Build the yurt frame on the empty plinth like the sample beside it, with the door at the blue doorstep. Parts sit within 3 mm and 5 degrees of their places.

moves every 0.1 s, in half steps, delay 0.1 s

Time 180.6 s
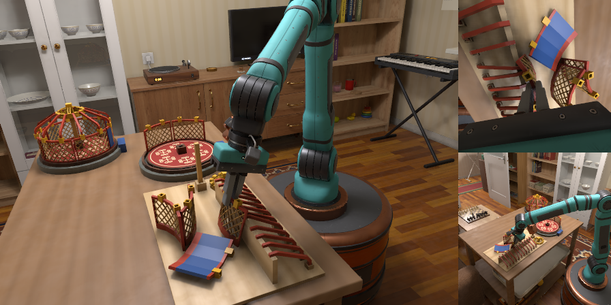C524 R494603409473596489411471464007

hold
R500488502
R500470504
R500426504
R496388506
R487362519
R471368540500500496500
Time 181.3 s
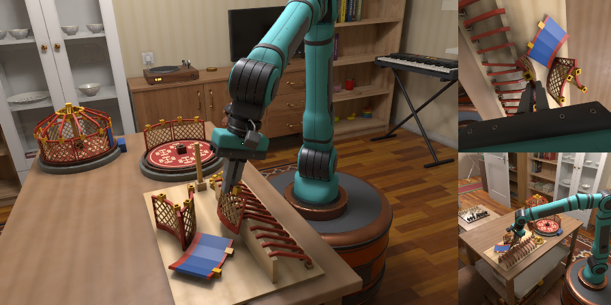C524 R494589410473596490411471464007

R445404574502500494500
R423446601503500490500
R409478622503502490500
R405494630505502490500
R402500631505500490500
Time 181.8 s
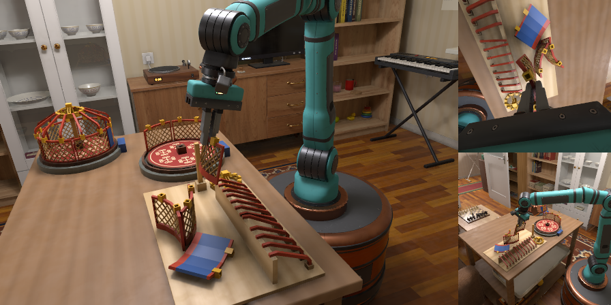C524 R479572429479597491410477464007

R402502631507500490500
R400504631507500488500
R400504633507502488500
R400504633505502488500
R400504633505502490500
